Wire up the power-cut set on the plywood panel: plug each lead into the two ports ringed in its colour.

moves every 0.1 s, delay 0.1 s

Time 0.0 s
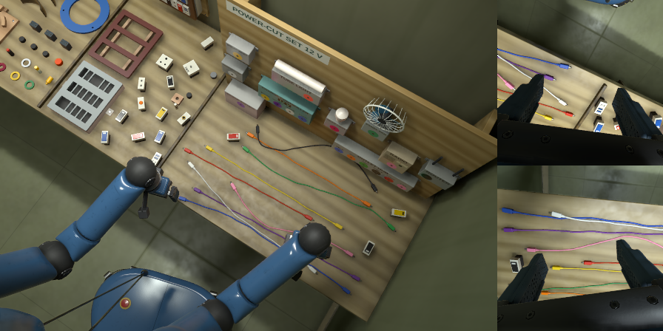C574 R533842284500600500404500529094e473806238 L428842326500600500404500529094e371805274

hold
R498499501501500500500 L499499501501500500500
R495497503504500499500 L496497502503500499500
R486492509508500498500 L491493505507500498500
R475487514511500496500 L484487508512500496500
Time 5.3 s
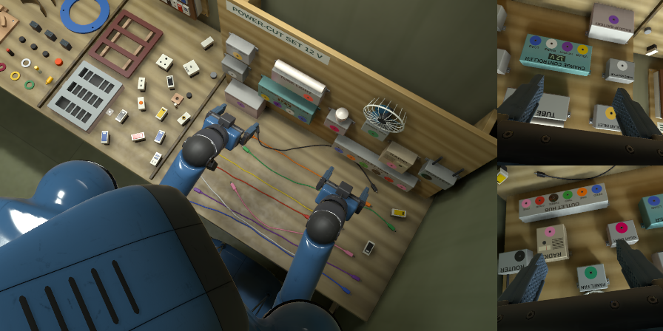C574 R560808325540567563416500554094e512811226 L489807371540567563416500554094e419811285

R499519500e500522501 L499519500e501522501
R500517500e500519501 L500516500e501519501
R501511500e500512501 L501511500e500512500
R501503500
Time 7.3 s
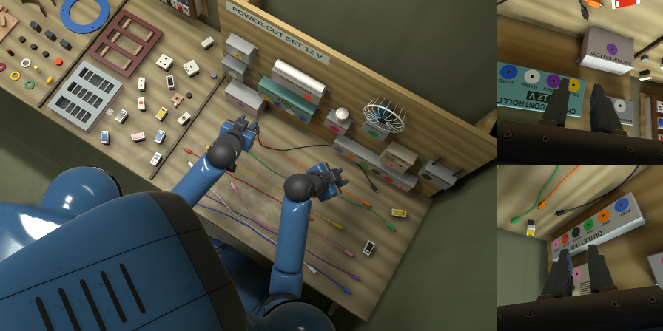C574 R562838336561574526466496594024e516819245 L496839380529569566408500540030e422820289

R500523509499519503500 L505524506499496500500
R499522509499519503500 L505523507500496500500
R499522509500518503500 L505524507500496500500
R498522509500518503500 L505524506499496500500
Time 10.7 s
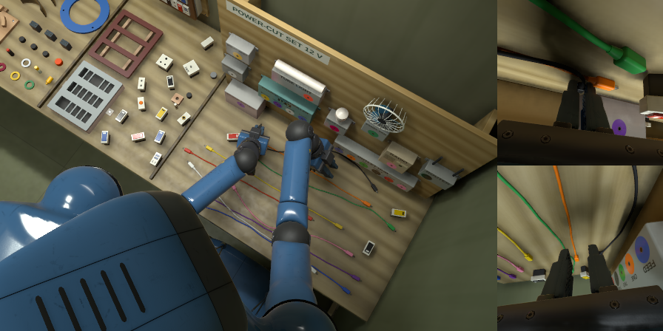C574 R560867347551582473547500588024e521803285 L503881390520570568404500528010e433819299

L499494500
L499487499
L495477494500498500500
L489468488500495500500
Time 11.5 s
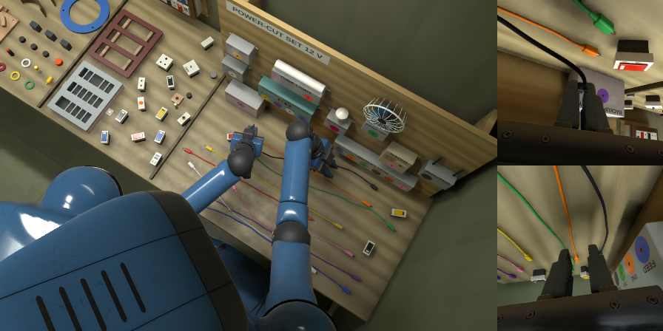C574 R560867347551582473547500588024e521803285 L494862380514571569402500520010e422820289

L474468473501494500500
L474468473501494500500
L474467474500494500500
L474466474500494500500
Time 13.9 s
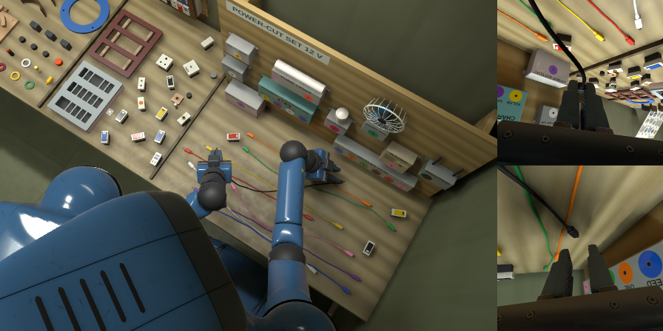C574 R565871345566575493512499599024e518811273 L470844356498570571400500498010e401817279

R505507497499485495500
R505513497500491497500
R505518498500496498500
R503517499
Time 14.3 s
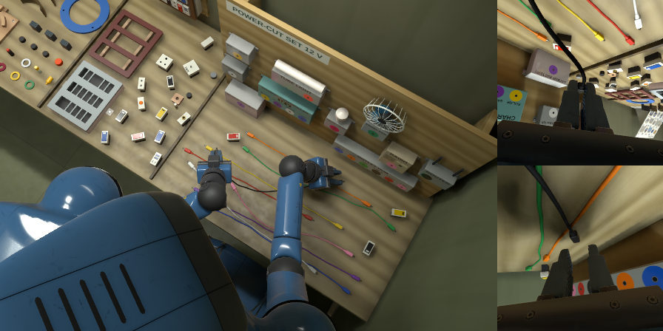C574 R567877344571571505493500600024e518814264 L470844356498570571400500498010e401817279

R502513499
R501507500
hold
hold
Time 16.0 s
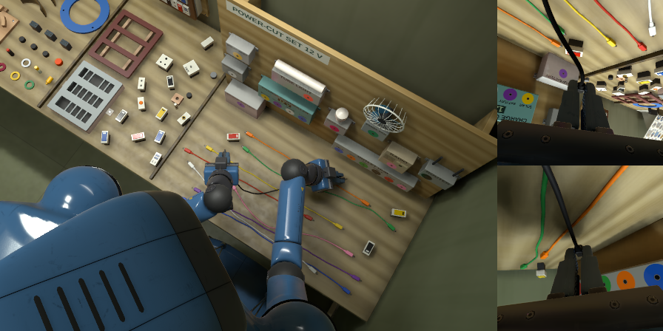C574 R569872342570571510485500599010e518817257 L481846354505571570400505503010e406818284

R520472489500488500500 L555510490499508493500
R521471488499488500500 L555510490498508493500
R523470488499489500500 L554509490498508492500
R524471488500489500500 L554509490499508492500
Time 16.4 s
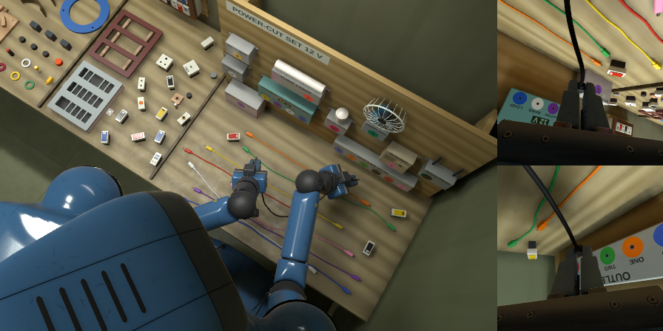C574 R578859337566571522468500595010e518819246 L506850349520571568402515514010e419820289

R524471488500488500500 L555509489499508492500
R523471488500488500500 L555509489499508493500
R522472487500489500500 L554509488499508493500
R521472486500489499500 L554509488499508493500
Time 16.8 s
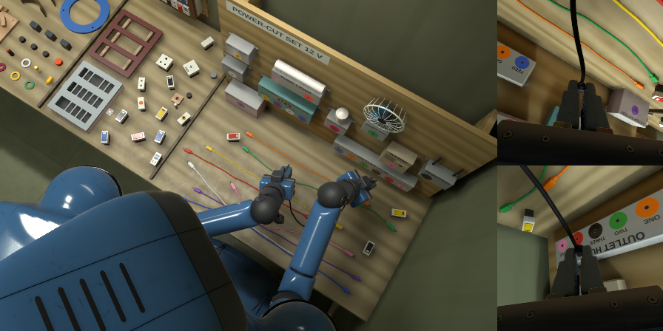C574 R588846332561572534451500587010e519820241 L530855344536568564407526525010e432820292

R519472485500489499500 L553508487499508493500
R518473484501489499500 L553508486499508493500
R518473483501489499500 L553508485499507493500
R518473483501488499500 L553508485499507493500
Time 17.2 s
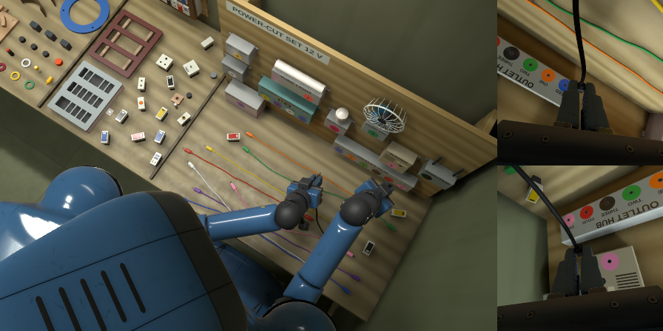C574 R597834325555571545437500578010e519820239 L553859338549565558413535534010e447817293

R518474482501487498500 L553508485499508493500
R518476483501487498500 L552507487499508493500
R517480488501486499500 L546506494499508492500
R516484495501486499500 L538505501499508492500
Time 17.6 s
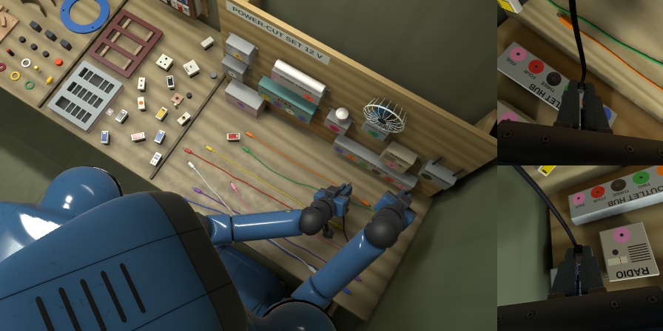C574 R604823318546569556423500564010e524819240 L576862332562559551422545543010e463811294

R513491504500491499500 L524503508499506495500
R509497509500496500500 L512500511
R503499507500499500500 L504500509
R500499503
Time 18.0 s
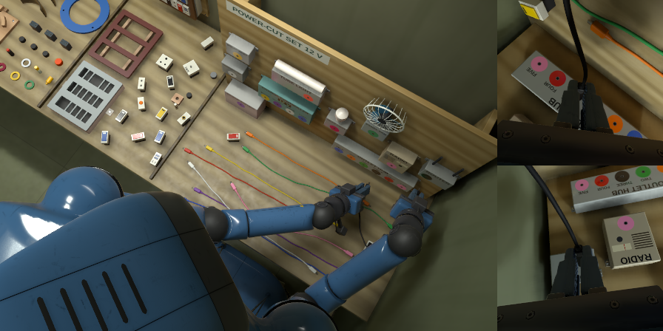C574 R609820319540568562416500554010e529818242 L585863334568556546427550547010e469808296

hold
hold
hold
hold
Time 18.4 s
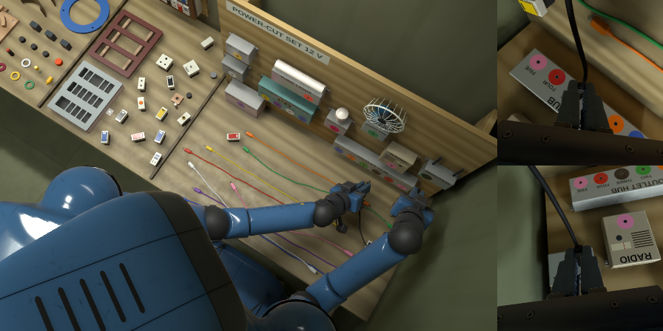C574 R609820319540568562416500554010e529818243 L586863335569556546427550547010e470807297

R500500500
L499499500
hold
L499500500
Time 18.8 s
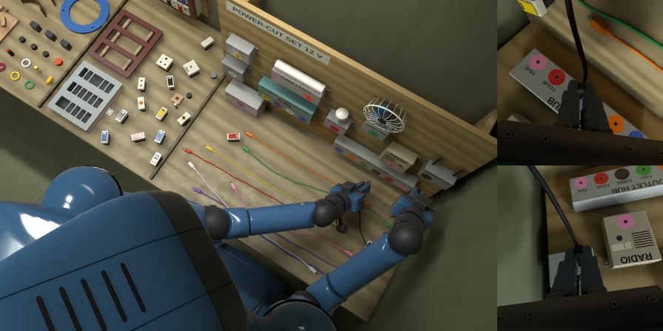C574 R610820320540568562416500554010e529818243 L586863335569556546427550547010e469807297

hold
hold
R505500506 L506500506
R510500512 L511501512
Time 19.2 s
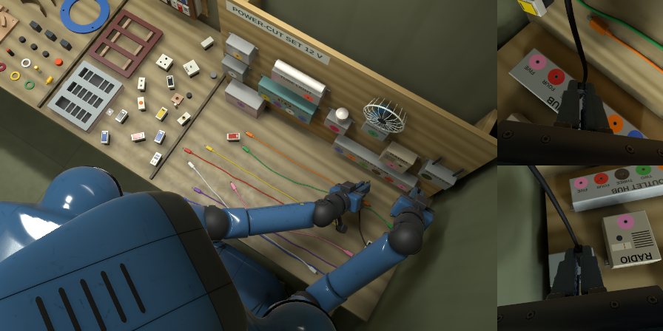C574 R610820320540568562416500555010e530818243 L586863336569556546427550548010e471807297

R510500513 L511501513
R508500512 L509501512499499500500
R507499511 L507499510
R506499509 L505498509
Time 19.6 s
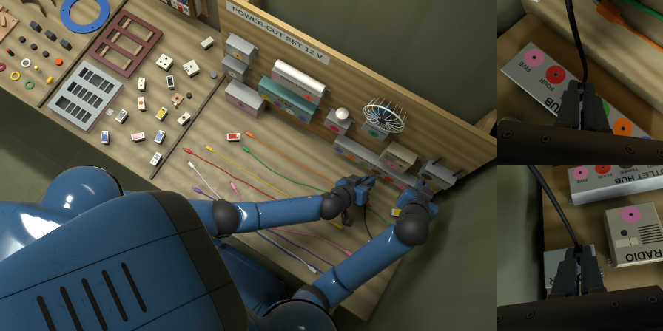C574 R614820326540568561416500554010e534817247 L591864341568556547427550547010e477802300

R504499508 L504499508
R505499508 L505499508
R507499510 L507499510
R508500513 L508499513501500499500
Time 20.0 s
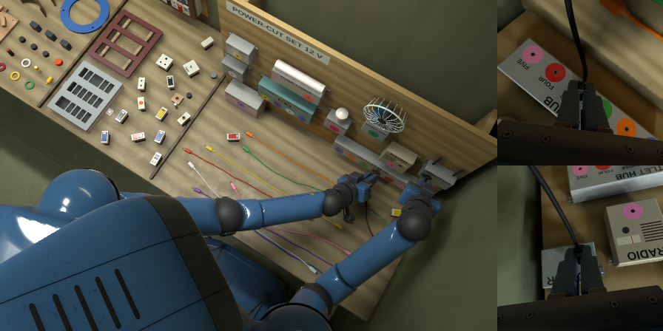C574 R615820327539569561416500554010e536816249 L591864343568557546427550547010e480799302

R510500515 L509500514
R511500516 L510500515
L510500514
L508500512
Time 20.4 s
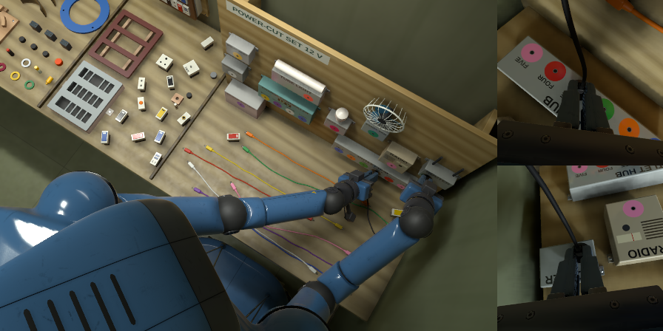C574 R616820328539570560416500555010e538815250 L592864344568557546427550547010e483797303

R504502506 L504500506
R500502500 L500500499
R499502499 L499500498
hold
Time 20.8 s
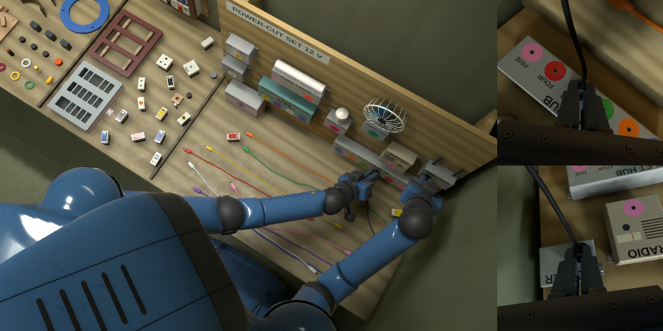C574 R616820328540568561416500554010e536816249 L592864344568556547427550547010e480800302

hold
hold
R501501503 L501500502
R503501505 L502500504
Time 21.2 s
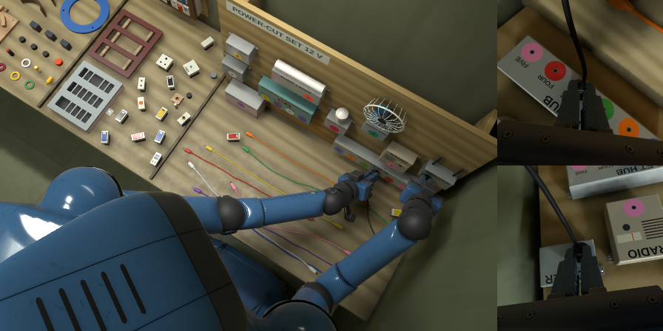C574 R616820328540568562416500555010e536816249 L592864344569556547427550547010e480800302

R505501508 L504500507
R506501510 L506499510
R507501510
hold
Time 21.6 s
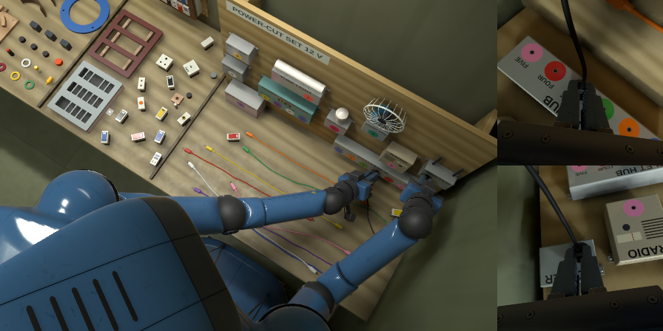C574 R616820328539569561416500555010e537815250 L592864344568557546427550547010e482798302

L506500509
hold
hold
R503502504 L503500504
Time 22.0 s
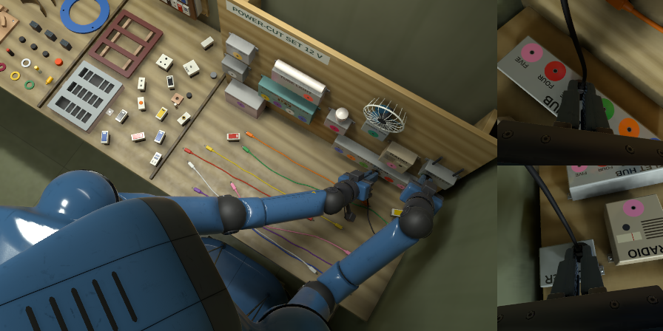C574 R616820328539569560416500555010e537815250 L592864344568557546427550547010e482798302

R500502500502500499514 L500500500500500499518
R499502499 L499500499
hold
hold
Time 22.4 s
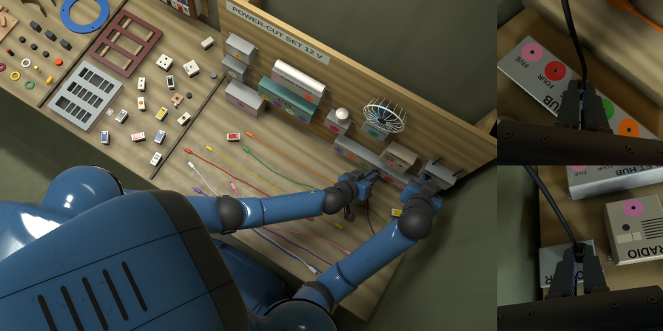C574 R616820328540568561416500554021e536816249 L592864344569556546427550547010e479800302

hold
hold
R500498499 L499499499
R497494495 L495495497
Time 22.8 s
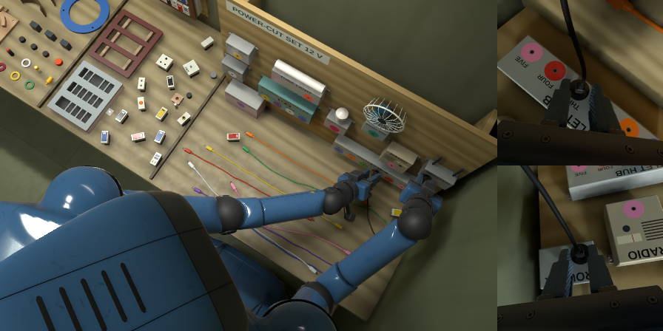C574 R616820328540568562416500555024e535816249 L592864344569556546427550547028e479800302

R494490492 L490492493500499500500
R492488490500506500500 L485490492500495502500
R491488492500512500500 L481488493499492503500
R489490498500516500500 L475490499498489504500
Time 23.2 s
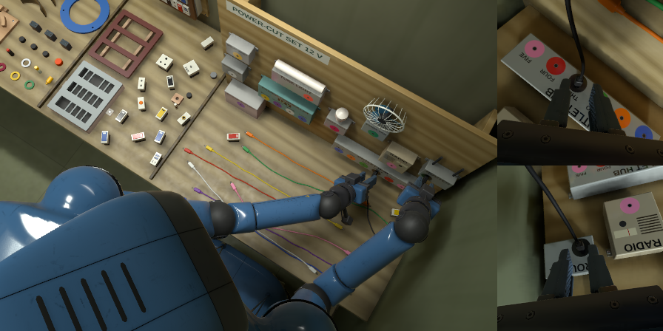C574 R613815324545568558421500562024e533817247 L586859340564558550423549542028e472806298

R488495505500518500500 L469494505497487505500
R485501510500518501500 L462495513497486506500
R482507514500518501500 L456496519497486506500
R480514515499518501500 L452497523497487506500
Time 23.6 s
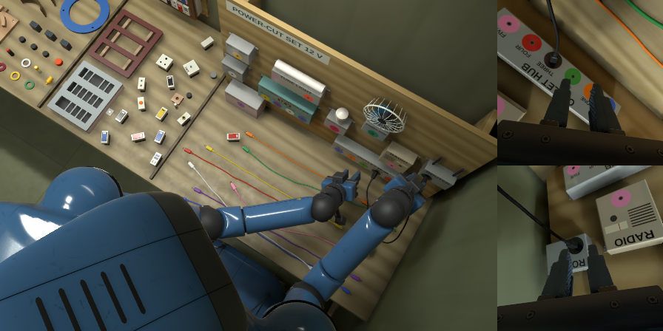C574 R606816328559568544441499581024e529817250 L570857345548565558413543523028e463811297

R479519515499517501500 L449498526497487506500
R480522515500516501500 L449499527498488506500
R480526514500515501500 L450499528498489505500
R481530512500514501500 L450499529498489505500
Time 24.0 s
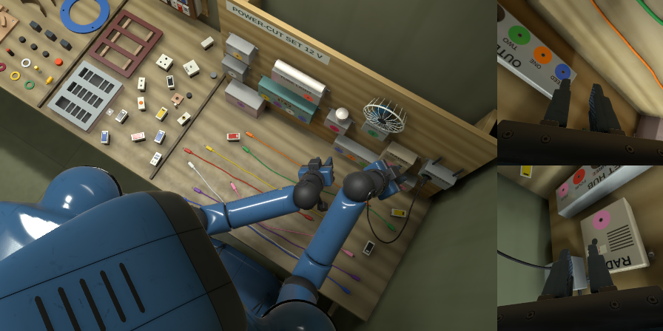C574 R598824334566569529460499592024e526817253 L551856355534571562408537508028e455814298

R481532511500513501500 L450500529498489505500
R481534510500514500500 L450500529499489505500
R481536508499514500500 L450501529499489505500
R481539507499515500500 L450502529498489504500
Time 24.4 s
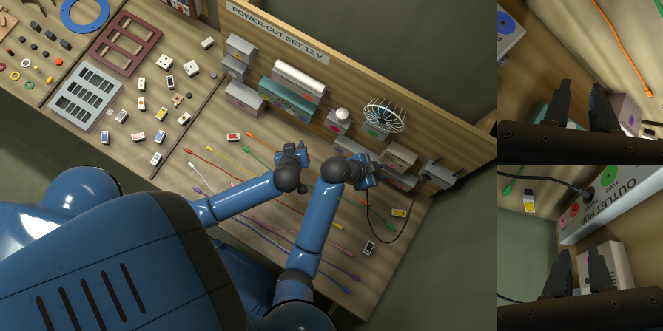C574 R590839339570570514481500598024e523816256 L529856368518574564405531492028e445817299

R482541505500516500500 L451503528498488504500
R483543502500517499500 L452504527499487505500
R485543500500518499500 L455505526499486506500
R488540496500518499500 L462508522498485506500
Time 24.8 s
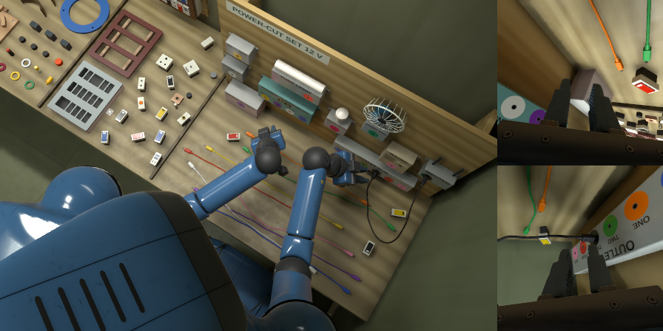C574 R582859340573568493509501600024e522813267 L505858382499577564407523471028e439818300

R492536493500518499500 L469511517498483506500
R496529490500518499500 L477513511497483506500
R499522488500517499500 L485514506497483507500
R502515486500514499500 L493514501497482507500
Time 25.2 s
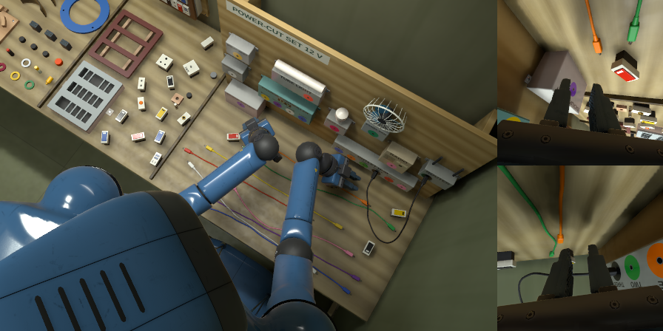C574 R579872337570567473536500593024e524807278 L494864388476578557416513447028e444816306

R504510486500512499500 L498514498497482507500
R505506487500511499500 L501513497497484506500
R505503488500510500500 L502512496497485505500
R503501492500507500500 L502509497498489504500
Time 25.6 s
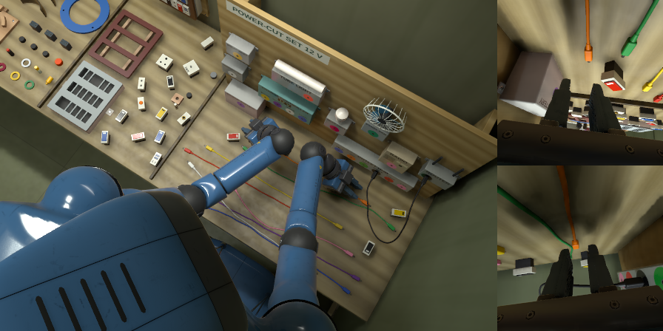C574 R581876331565566462551500586024e526804283 L494870387455577545431503427028e456810314

R502501495 L502505498499493503500
R501500497500501500500
hold
hold
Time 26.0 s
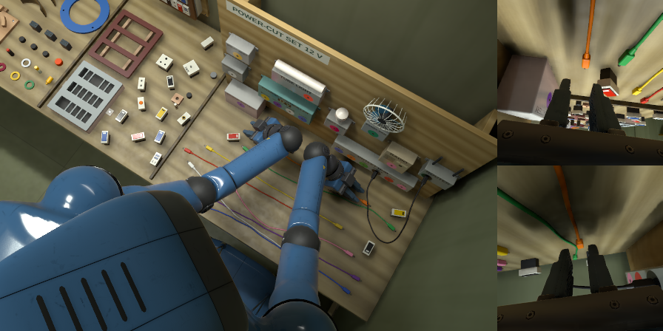C574 R582876330564566460554500584024e527804283 L495871386450576542436500423028e460808316

hold
hold
hold
R504501498500501500500 L500505499
R509502494500503500500 L501511498
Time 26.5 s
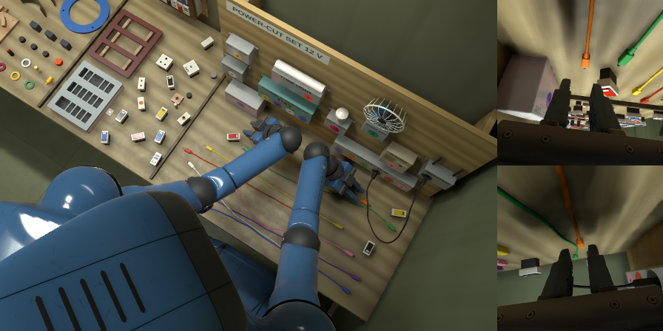C574 R582876329564565460554500584024e527804283 L495872386451576542436500423028e460808316

R514505491500504500500 L502517498
R517508490500503500500 L501520499
R514509492500502500500 L501517499
R508508495 L501512500
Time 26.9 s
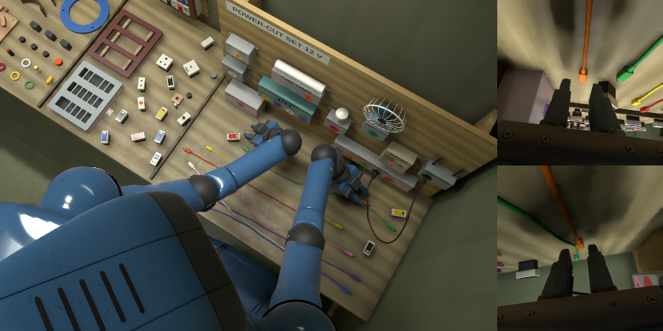C574 R588879325562565456558500582024e531802285 L495879385450576542436500423028e463806318

R503504498 L500506500
hold
hold
R500500499500500500476 L500499500499500500472
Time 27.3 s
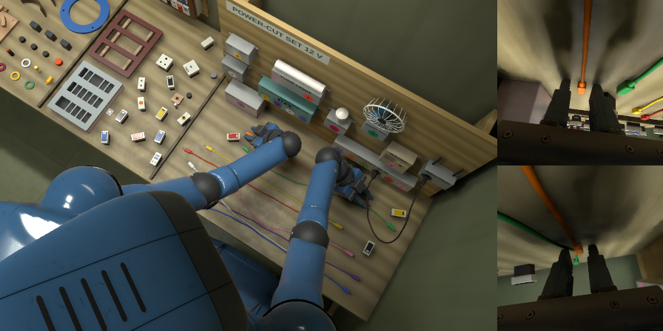C574 R590880325562565456558500581024e532801285 L495882385451576542436500423028e464805319

hold
R500500500
hold
hold
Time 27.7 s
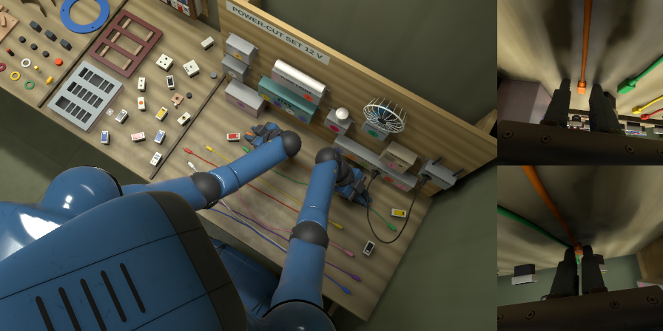C574 R590880324562565456558500581010e532801285 L495881385451577541436500423028e464805319

hold
hold
hold
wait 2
R496495503 L500498500
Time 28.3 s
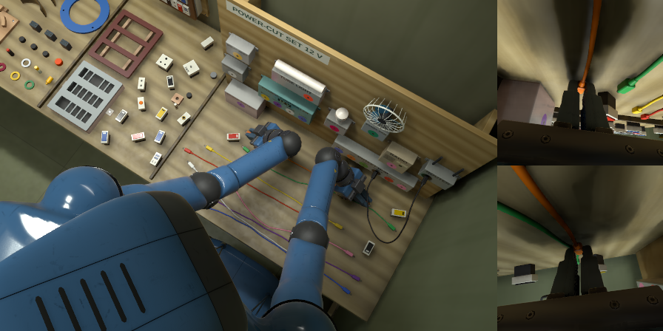C574 R590880325562565456558500581010e532801285 L495881385451577541436500423010e464805319

R491491506 L500494500
R484490510500499500500 L500489500501502500500
R479491512500498500500 L500484499501505500500
R483493510500494500500 L500479500500511500500
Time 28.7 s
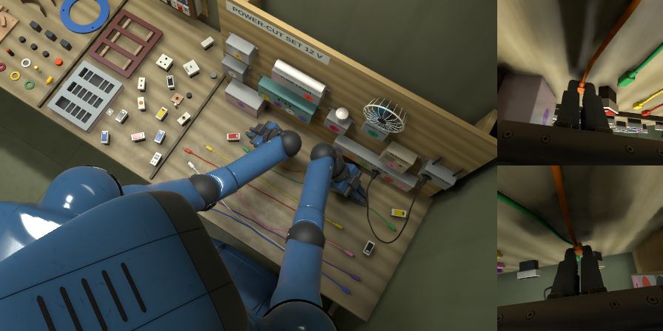C574 R583877329562565457557500582010e528802285 L495877385452576543433500426010e461808316

R492495506500491501500 L500475500500516500500
R497497503500488502500 L501473499500518501500
R498496503501486502500 L503472499500518501500
R498495504501484502500 L505472499499518501500
